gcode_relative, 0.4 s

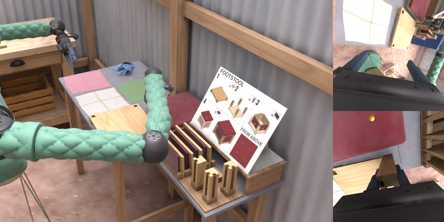R 782 -62 118, 0 0 -100, -5 -100 0, 39. L 549 437 251, 13 -64 -76, -1 -77 64, 110. Base. Camera 70 -1431 1103, 42 74 -53, 87 -49 1

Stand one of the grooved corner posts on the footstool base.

T1 G91 G1 X1.5 Y0.0 Z8.8 A0.0 B0.1 C0.0 S29.3
T2 G91 G1 X1.5 Y0.0 Z-0.8
